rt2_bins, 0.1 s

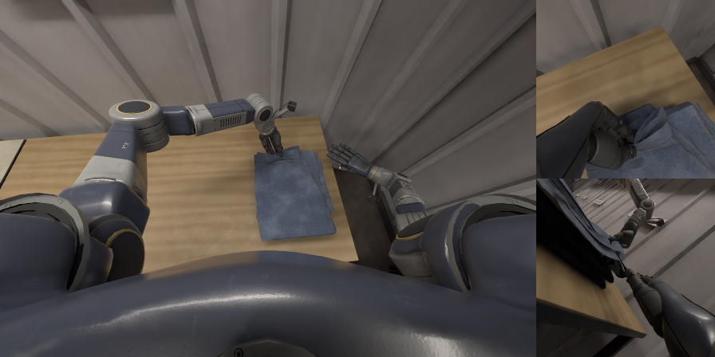R 485 -318 844, 51 45 -73, 28 71 64, 29, tips 56 103 75, 26 141 100, 4 153 102, -18 145 98, -40 123 85. L 492 -50 939, -51 -37 -78, -81 -11 58, 2, tips 15 -34 125, 23 -51 126, 4 -50 127, -13 -47 122, -27 -48 109. Base. Head 0 66. Camera 94 -1 1566, 41 0 -91, 0 -100 0

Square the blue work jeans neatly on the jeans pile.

0 128 128 128 128 128 128 178 128 128 128 128 128 128 128 128 128 128 128 128 128 128 128 129 127 131 127 134 128 255 128 128 128 128 128 128 128 128 128 128 128 128 128 128 128 128 128 128 128 128
